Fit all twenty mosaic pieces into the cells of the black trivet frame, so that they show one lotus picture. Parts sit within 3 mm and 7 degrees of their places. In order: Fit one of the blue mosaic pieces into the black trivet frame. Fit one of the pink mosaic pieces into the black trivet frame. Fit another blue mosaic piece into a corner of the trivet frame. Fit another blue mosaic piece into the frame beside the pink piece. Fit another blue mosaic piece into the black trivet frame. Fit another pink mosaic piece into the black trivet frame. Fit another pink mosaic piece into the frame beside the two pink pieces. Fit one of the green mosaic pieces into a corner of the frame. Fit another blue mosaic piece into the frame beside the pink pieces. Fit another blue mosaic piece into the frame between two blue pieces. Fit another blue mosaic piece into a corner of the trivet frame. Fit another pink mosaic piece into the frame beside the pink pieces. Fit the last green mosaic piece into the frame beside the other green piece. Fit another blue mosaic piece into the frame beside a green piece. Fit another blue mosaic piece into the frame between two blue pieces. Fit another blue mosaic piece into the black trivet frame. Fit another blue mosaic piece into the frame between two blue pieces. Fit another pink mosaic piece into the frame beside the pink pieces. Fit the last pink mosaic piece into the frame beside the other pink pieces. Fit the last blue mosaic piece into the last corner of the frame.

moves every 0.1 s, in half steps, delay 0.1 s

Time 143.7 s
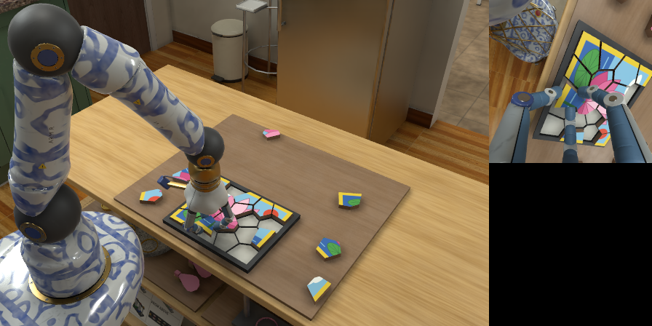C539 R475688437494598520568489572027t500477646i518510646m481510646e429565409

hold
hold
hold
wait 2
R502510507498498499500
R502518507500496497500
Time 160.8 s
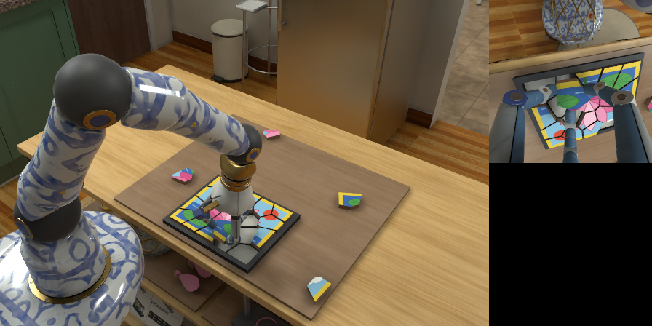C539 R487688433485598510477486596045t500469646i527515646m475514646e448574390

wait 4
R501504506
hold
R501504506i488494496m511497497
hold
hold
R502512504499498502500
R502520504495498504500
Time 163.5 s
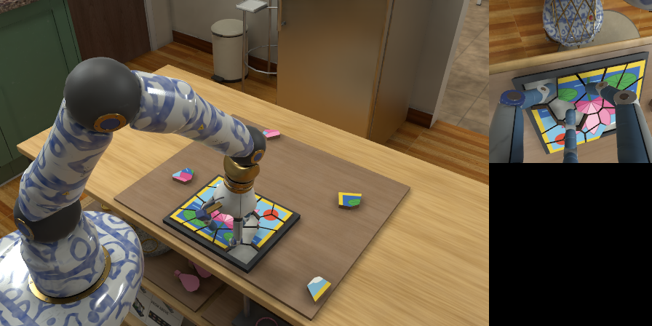C539 R489688432485598509482488598056t500464646i532518646m470518647e449575390

R576498452495558494500t500498501
R593502440492572494500
R601502433490578493500
R605504431488582493500
R605506431488582493500
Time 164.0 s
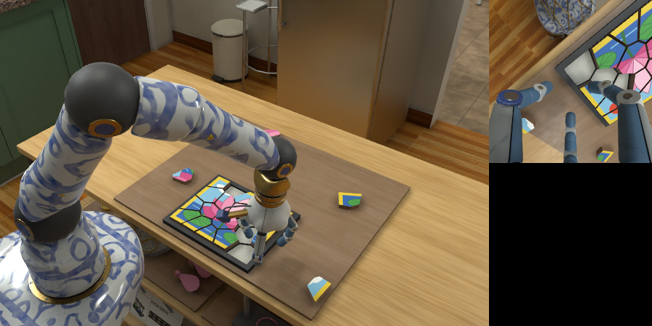C539 R512687417495599510540493592063t500460647i534519646m466520647e453578389

R594512439486572495500
R576520450490560497500e552548481
R554522468492542497500e544544478
R532520481494526498500
R515512494497512498500
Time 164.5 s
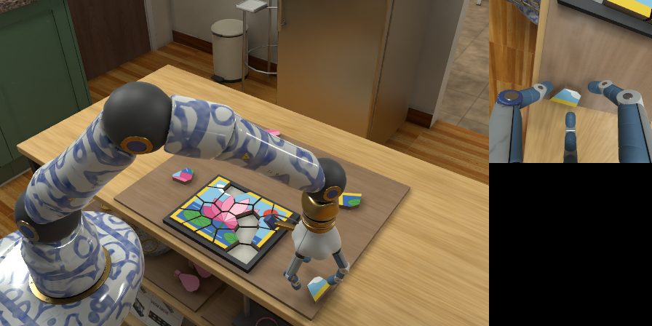C539 R532690403500600503581498558063t500460647i534519646m466520647e463585390

R504506501498504499500
hold
hold
hold
hold
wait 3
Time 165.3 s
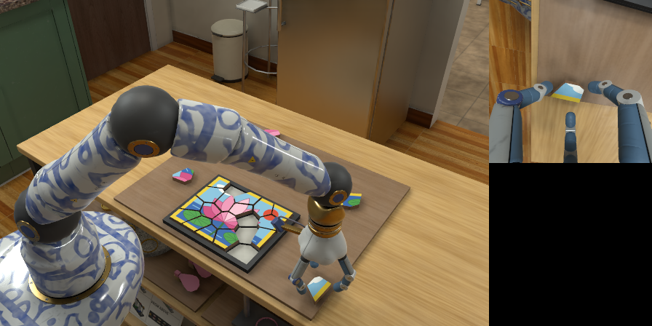C539 R534691402501600502583498556063t500460647i534519646m466520647e463586390

R498502503
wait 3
R498510506t500506500i496498501m504497500
R498520506
R498524506t500506500m504497500
R499522504t500506500i495497500m504498500
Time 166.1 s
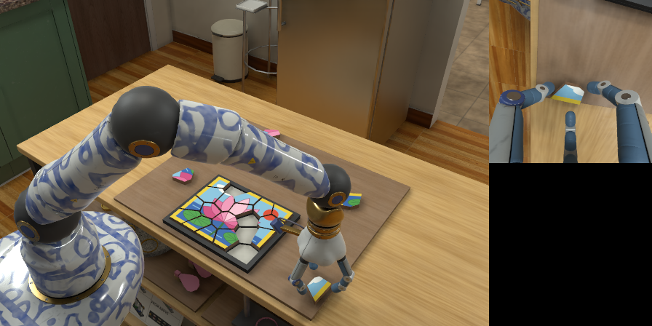C539 R533693402501600502583498556055t500466647i531518647m469518647e464587390

R499516504t500506500i495497500m504498500
R499510504t500506500i495497500m504498500
R499506504t500506500i495497500m504498500
Rt500506500i495497500m504498500
Rt500506500i495497500m504498500
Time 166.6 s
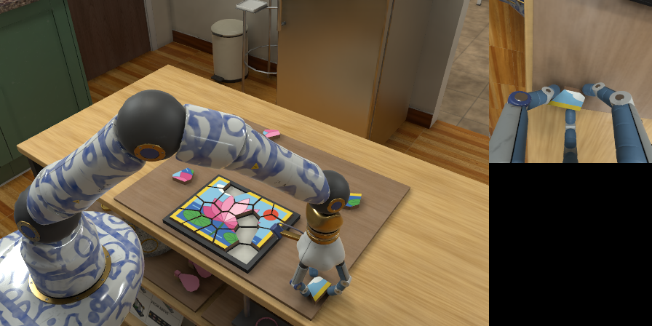C539 R533696402501600502583498556040t500474647i525514647m474515647e465587390

Rt500500499i495497500m502499500
Rt500503498i496498498m503498498
Rt500507497i492496496m508495497
Rt500511496i489494494m512493495
Ri489494495
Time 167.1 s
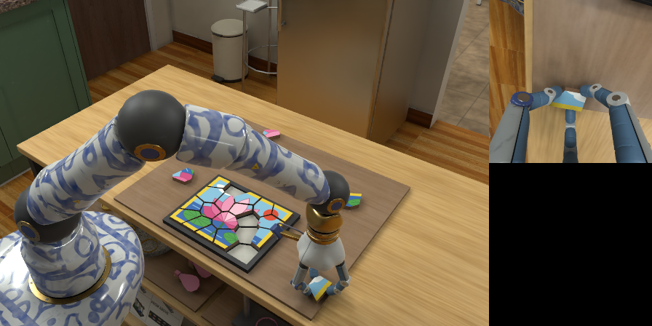C539 R533696402501600502583498556035t500477646i522512646m475514646e465587390

R499500502t500509497
R499486502
R498470506m512493495
R489466522500490500500
R478470539500478503500
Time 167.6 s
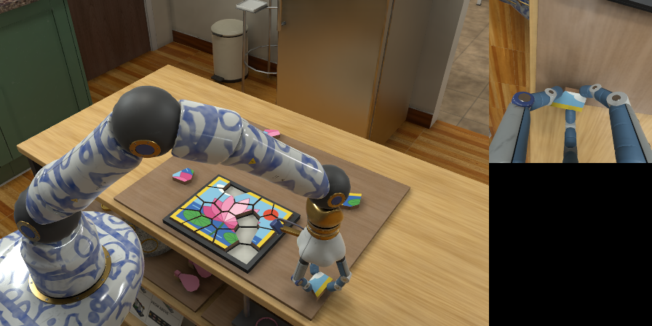C539 R532691403501600502582498558034t500478646i521512646m475514646e463585391

R464472563501462506500
R450478585501448506500
R441488604500436507500
R435498612498430509500e504502505
R435504616498428509500
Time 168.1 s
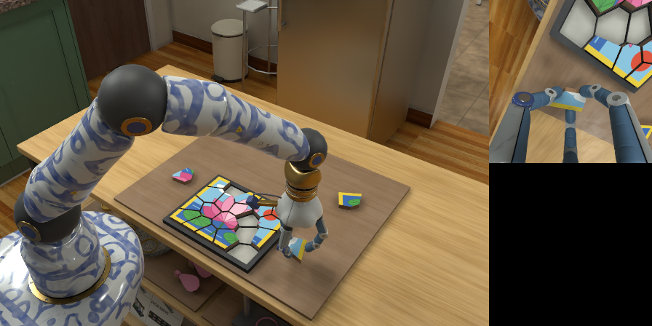C539 R519686425495600501545502589034t500478646i521512646m475514646e459581397

R432504616498428509500
R431504618498428509500
R432504616497428508500
R432504616494426508500
R433504615494428508500e521518531
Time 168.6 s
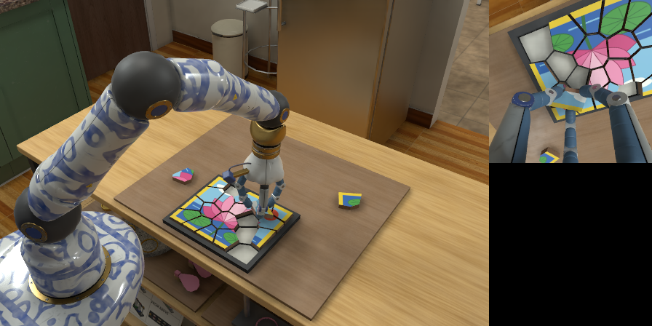C539 R501686454491599492480506598034t500478646i521512646m476514646e462582409

R440508605495436506500e521520529
R451510588496448505500e515516524
R466510562498464503500e509508512
R478508539499478502500e504502495
R491506518500490500500e500496480
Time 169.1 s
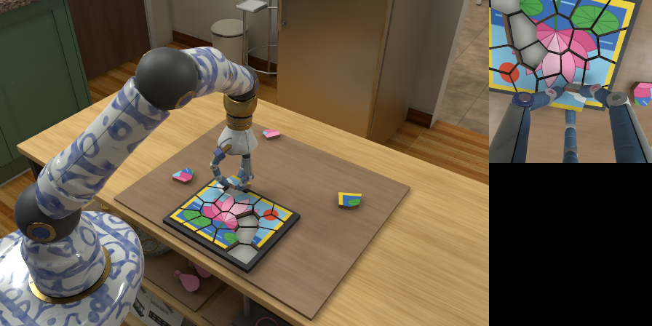C539 R490687473492599485441508581034t500478646i521512646m476514646e467587421

Re499492472
R500502503i489495496
R500502503500500500500
hold
hold
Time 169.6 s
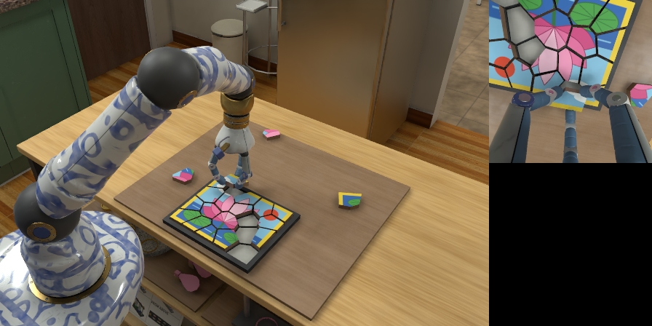C539 R489687473493599485440508580034t500478646i521513646m475514646e467587422

hold
hold
hold
R502504504
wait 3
R502512501498500503500
R503520500496502505500
R503524500
R500522503
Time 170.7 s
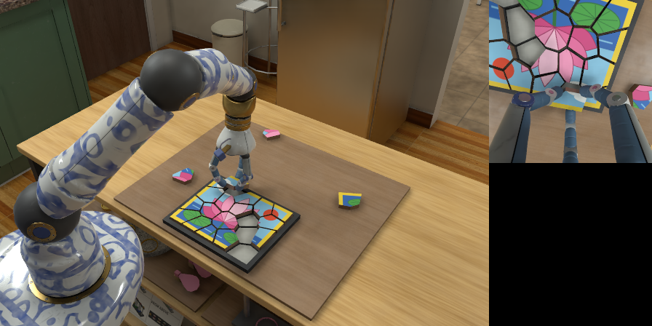C539 R490689473491598484441507580034t500478646i521513646m475514646e469589422

R500518503
R502514504
hold
hold
R499504504
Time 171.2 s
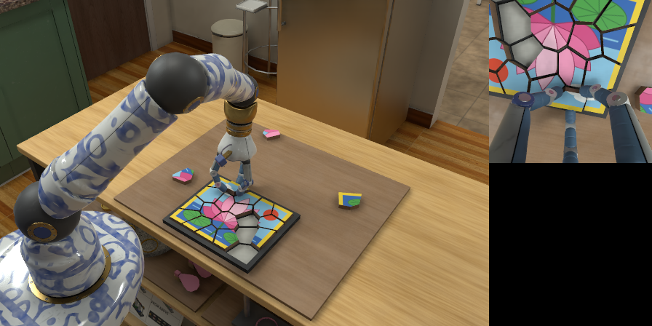C539 R490692473491598484441507580034t500478646i521513646m475514646e469590423

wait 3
R502506504t500504498i495498498m506496498
Rt500501500i499500500m501500500
Rt500499500i501500500m499500500
R499504504t500498500i501500500m499501500
R499490504t500497500i502501500m498501500
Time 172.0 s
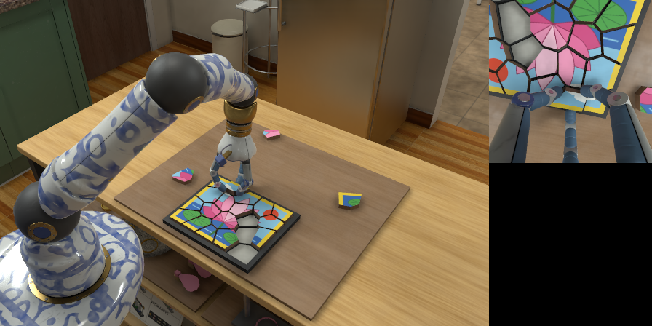C539 R490692473491598484441508580037t500477646i523513647m475515646e469590423

R502474507t500497500i502501500m497501500
R507472520501494498500t500490500i507504500m492504500
R515482539503486500500t500485500i511507500m488507500
R525496567504476498500t500485500i512507500m489507500
R534502588506468495500m494504500
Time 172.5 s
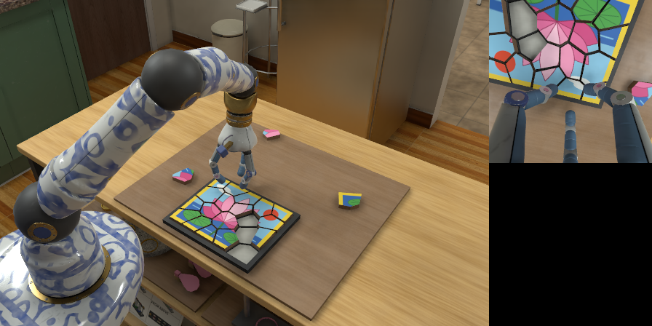C539 R492686478492599485436507576059t500464647i531518647m465520647e469591426

R540504606509462494500m499501500e525540527
R545504617510458493500m501499500e526550532
R548504622512456494500
R550504623512456494500
R550504623514456495500
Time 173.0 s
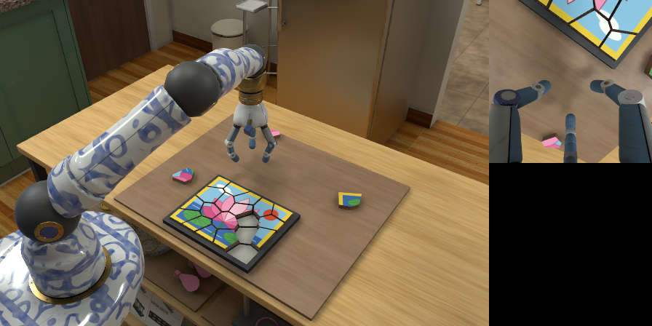C539 R504686508501600493411504546070t500457646i537522647m462522647e474607444

R550506623514456495500
R545516612512460497500
R542524597512468497500
R533526573510478497500
R523520550506486495500
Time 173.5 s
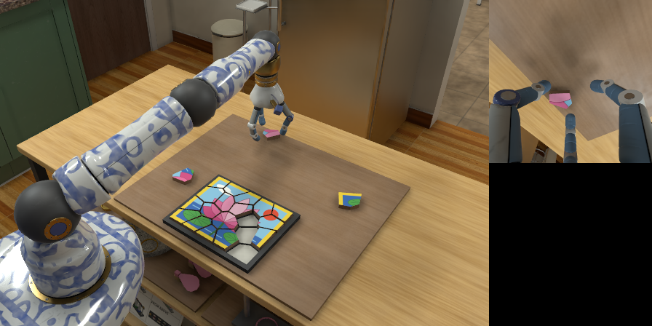C539 R514689532502600503402502518070t500457646i537522647m462522647e467631467

R516512532
hold
hold
R509502512
hold
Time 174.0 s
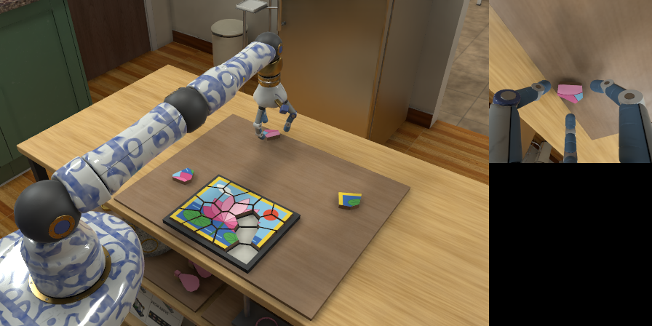C539 R516691535504600505401503514070t500457646i537522647m462522647e465634470

hold
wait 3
R506502512
R506500512
hold
hold
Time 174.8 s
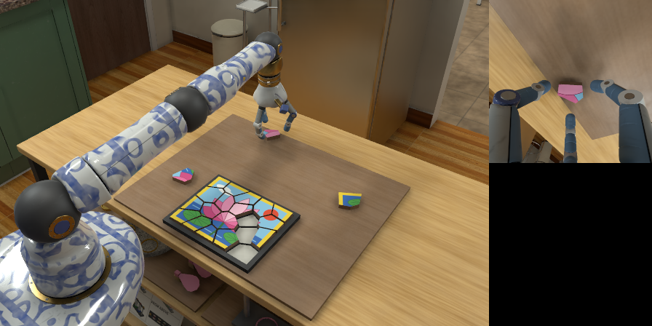C539 R516691535504600505401504514070t500457646i537522647m462522647e465634470

hold
R510512510t500505500i496497500m504498500
R511520508500502503500
R510524507t500505500i495497500m504498500
R508522509t500505500i495497500m504498500
R507518510t500505500i495497500m504497500
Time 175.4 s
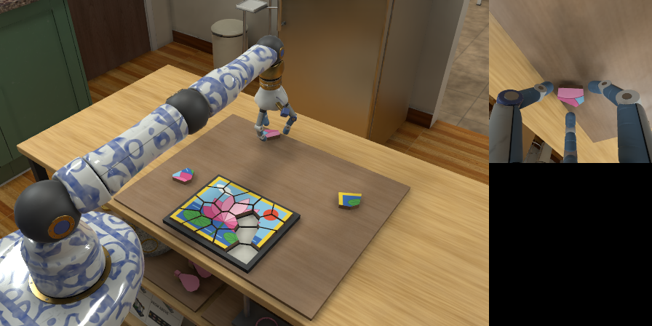C539 R516694535503600506401502515061t500462647i533519647m466520647e466635469

R507512510t500505500i495497500m504497500
R507508510t500505500i495497500m504497500
Rt500505500i495497500m504498500
Rt500505500i495497500m505498500
Rt500502500i495497500m505498500
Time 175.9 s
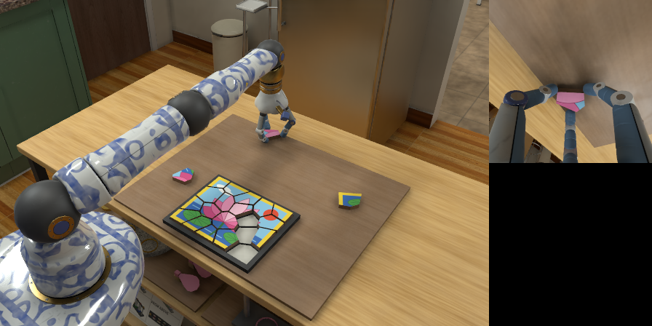C539 R516696535503600506401502515045t500470647i526515647m472516647e466635469

Ri498499499m501500500
Rt500504498i494497497m505497498
Rt500508497i490494495m509495496
Rt500509497i488493495m512493496
R506500512m511494496
R506486512
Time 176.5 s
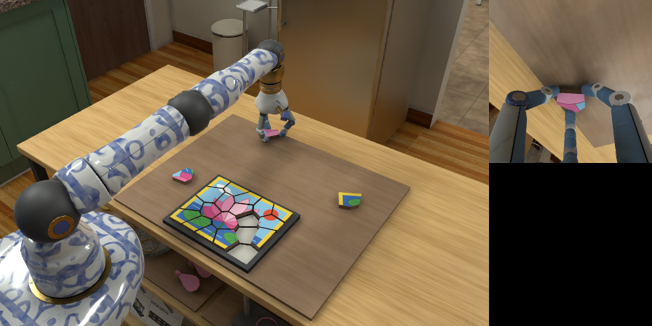C539 R516696535503600506401502515042t500472646i525514646m474515646e466635469

R506472509500504500500
R504466498497514500500
R500468480497528500500
R494474458496548502500
R490478437496566502500e553402390
